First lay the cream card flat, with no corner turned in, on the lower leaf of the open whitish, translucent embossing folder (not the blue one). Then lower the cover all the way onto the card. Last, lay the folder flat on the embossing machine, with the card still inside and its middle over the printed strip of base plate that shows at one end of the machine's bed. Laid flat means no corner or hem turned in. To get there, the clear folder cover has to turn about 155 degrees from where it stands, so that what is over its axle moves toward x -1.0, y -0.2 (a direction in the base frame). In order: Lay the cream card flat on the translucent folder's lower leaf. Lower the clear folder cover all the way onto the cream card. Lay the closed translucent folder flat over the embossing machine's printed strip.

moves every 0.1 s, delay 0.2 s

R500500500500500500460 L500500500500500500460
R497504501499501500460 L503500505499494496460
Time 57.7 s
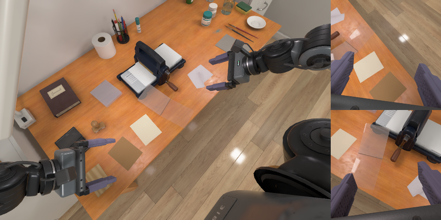C566 R541621338435572526515479597094e639535280 L463616263566569530503537407094e393573171 E454566

R492510502497503500460 L506500513496485490460
R487517502495505500500 L506500519493475483500
R482523502494507500460 L503499524491467477460
R478526500494507500460 L495500523489463473460
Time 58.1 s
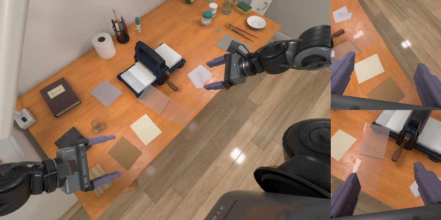C566 R538624339436572526518482597075e638536283 L465616267568564537521531408084e393576170 E454566

R477525499494506500460 L485501520488462471467
R477524498494506499461 L476504514488462470500
R476523496495506499500 L469508509488462470500
R475523494495506499500 L463512503487462470500
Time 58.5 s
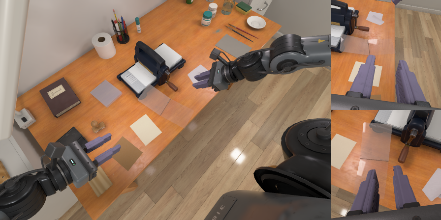C566 R528637339439575525529492595011e633548302 L460617277559544568578490438029e396589158 E454566

R474522493496506499500 L459516497487463470500e510504466
R474520492496505499500 L454521490488463471500e510498464
R474519490497505499500 L451526483488463471500
R474518488498504499500 L452529476489464472500
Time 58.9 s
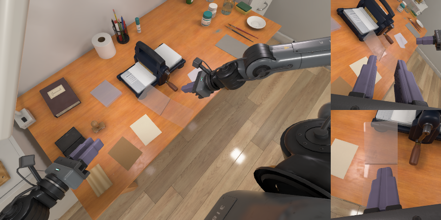C566 R518646336442577525536498593000e628557312 L445622277537538585585450486029e400592147 E454566

R474517488498504499500 L454530470490465474500
R473515487498504499500 L457530465491467477500
R473513485499503499500 L459530462492468479500
R473512484500503500500 L462529458493469481500
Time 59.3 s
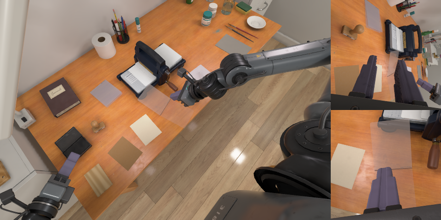C566 R506653332444579525542501591000e618571323 L424635266505544590551422536029e405590132 E454566

R473511484500503500500 L465528455493470482500
R473509482500502500500 L468527452494471484500
R472507482501502501500e466525509 L470525449494471486500
R473505481501502501500 L473523447494471488500
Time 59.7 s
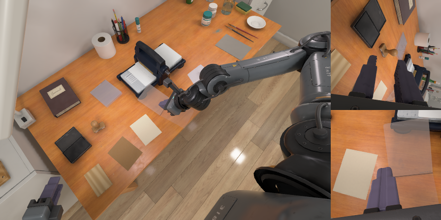C566 R494658324446580527546501589000e606585329 L407648247479556580505419558029e410583121 E454566

R473504480501502502500 L476520446495472489500
R476503481502501502500 L480516450496475491500
R482501485502501501500 L485511459497481494500
R489500492501501501500 L492507475498488497500
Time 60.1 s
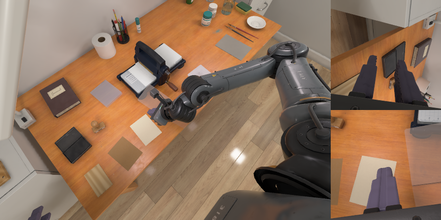C566 R482661316445578530548501587000e591596332 L396657223460567562465426558029e414573113 E454566

L497503491
R501500500
hold
hold
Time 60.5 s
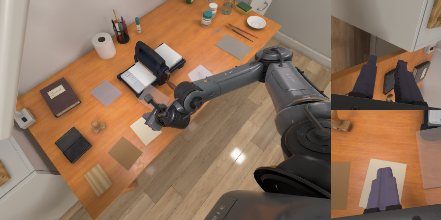C566 R478661313444577532549500587000e584601333 L392660214454571554454429553029e416569111 E454566

B500498500
R500500500 B499491500
B497482500
B495472500
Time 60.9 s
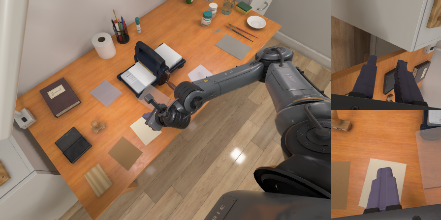C566 R478661313444577531549500587000e584601333 L392660214454571554454429554029e416569111 E454566

B494464500
B493457501
B492450501
B491444501
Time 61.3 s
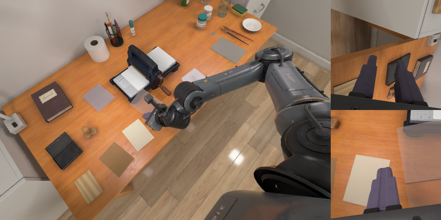C566 R478661313444577531549500587000e584601333 L392660214454571554454429554029e416569111 E454566

B491439500
B490436500
B490434501
B489433501
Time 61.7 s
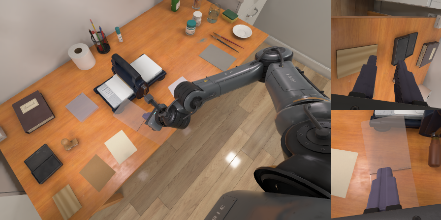C566 R478661313444577531549500587000e581601331 L393660214454571554454429554029e413569109 E454566

B489433500
B490434500
B490437501
B491441501
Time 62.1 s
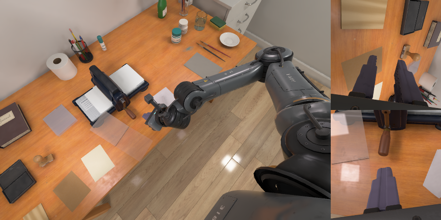C566 R478661313444577531549500587000e581601330 L393660214454571554454429554029e413569108 E454566

B491446500
B492451500
B493458501
B495466501
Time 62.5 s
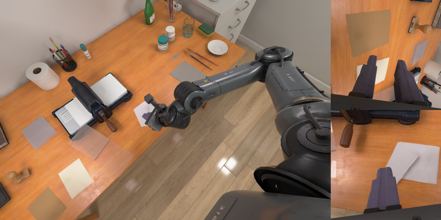C566 R478661313444577531549500587000e582601331 L393660215454571554454429554029e414569109 E454566

B496474500
B498483500
B499492500
hold
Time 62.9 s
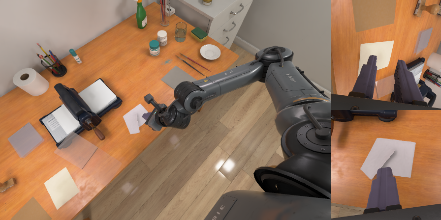C566 R478661313444577531549500587000e583601332 L393660215454571554454429554029e415569110 E454566

hold
hold
hold
hold
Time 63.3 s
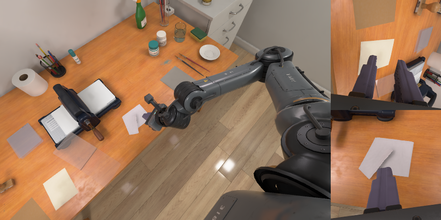C566 R478661313444577531549500587000e584601333 L392660214454571554454429554029e416569111 E454566

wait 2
E510500
E533501
E565503
E598504
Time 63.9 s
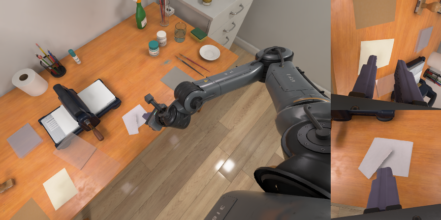C566 R479661313444577532550500587000e585601332 L392660215454571554454429554029e415569111 E455566

E624505
E641506
E646507
E640506
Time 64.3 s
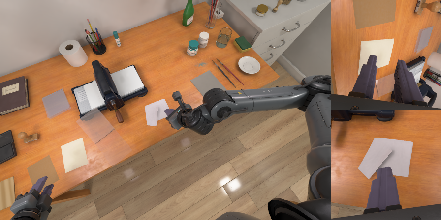C567 R514660315463577553582500557000e619601286 L395659263482571568482429568029e371568159 E480567

E622505
E594504
E559503
hold
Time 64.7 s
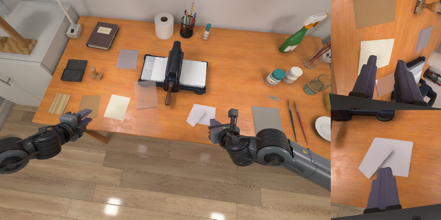C568 R553660296495577564600500507000e628600219 L424659313519571568519429568029e350568236 E510568

hold
hold
hold
hold
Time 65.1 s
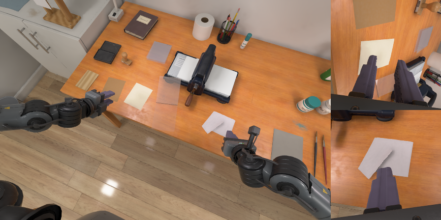C569 R564660284508577564599500487000e623600193 L441659327533571563532429563029e354568266 E522569

hold
L508506506
L516513512
L524520518
L529524522
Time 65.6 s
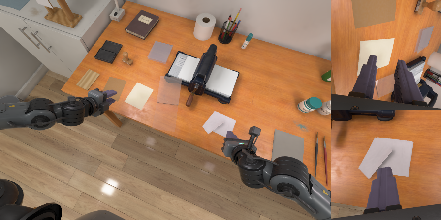C569 R564660284508577564599500487000e622600193 L444661329533571563533429563029e354570268 E522569

L531526524
L532525525
L531525524
L528524522
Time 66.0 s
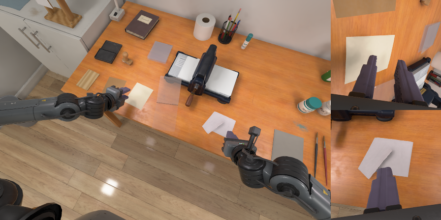C569 R564660284508577564599500487000e622600193 L456671338533571563533429563029e362587276 E522569

L521521516
L514517510
L506514504
L501511501
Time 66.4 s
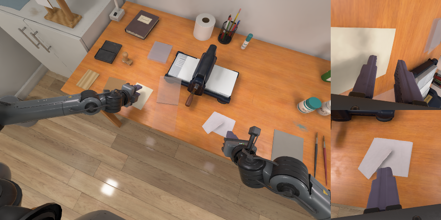C569 R564660284508577564599500487000e622600193 L468682347533571563533429563029e374603283 E522569

hold
L499503499
hold
L499503499
L498503498
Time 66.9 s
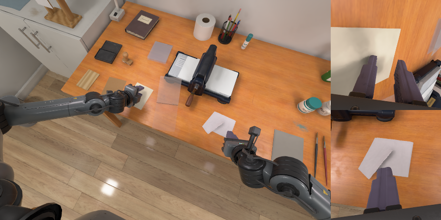C569 R564660284508577564599500487000e622600193 L469685348533570563532429562029e375605283 E522569

L495503489
L491503478
L487503470
L486503467
L486503466
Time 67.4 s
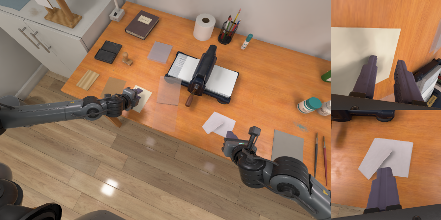C569 R564660284508577564599500487000e622600193 L466685342533570563532429562029e373604281 E522569

L486503467
L488503471e490491493
L490502476
L492496482501501500500
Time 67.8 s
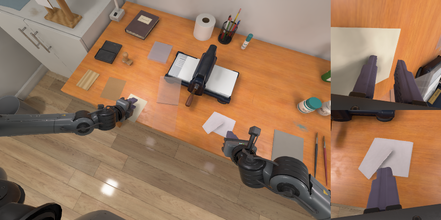C569 R564660284508577564599500487000e622600193 L461685329533570563532429562028e367600276 E522569

L494490484504501498500
L492490481509500495500
L488494475513500493500e494514479
L484497470515500492500
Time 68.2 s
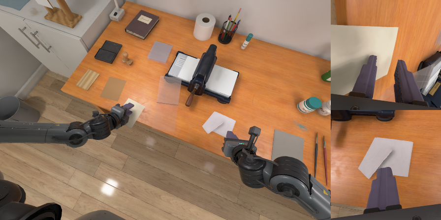C569 R564660284508577564599500487000e622600193 L457682321535566566531425559029e364597274 E522569

L483497468516499492500
L484497471517499492500
L486501474517500492500
L490511482516500492500e510530476
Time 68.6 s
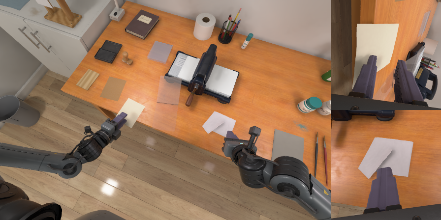C569 R564660284508577564599500487000e622600193 L451680309542546578521411541029e362603265 E522569

L495521490515500492500e514536471
L501520500511500494500e514531475
L505514509507499497500e512521483
L507507516503499498500e508512491
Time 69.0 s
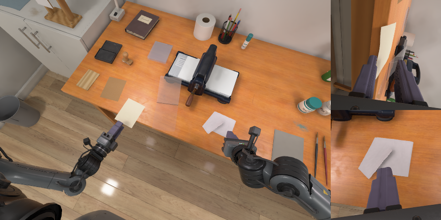C569 R564660284508577564599500487000e622600193 L447686302546522586510403520029e366616255 E522569

L508504516e505506498
L505501510
L502500504
hold
